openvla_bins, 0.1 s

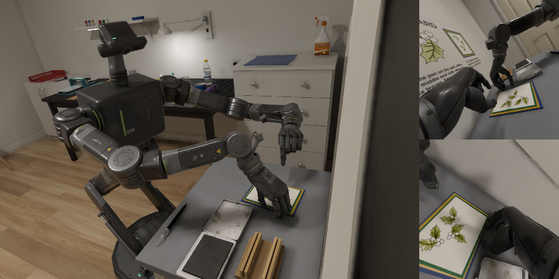R 184 197 764, 7 85 52, 83 24 -51, 35, tips 15 22 124, 21 72 125, 4 72 125, -13 73 121, -27 74 109. L 240 69 848, -15 97 -21, 27 24 93, 15, tips 14 -26 125, 15 -68 125, 6 -44 74, -10 -40 66, -21 -39 60. Base. Camera 562, -12 -88 -45

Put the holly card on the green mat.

127 128 126 128 128 128 92 128 128 128 128 128 128 128 128 128 128 128 128 128 128 128 128 116 133 128 128 128 55 128 133 128 128 124 129 128 128 128 128 128 128 128 128 128 128 128 128
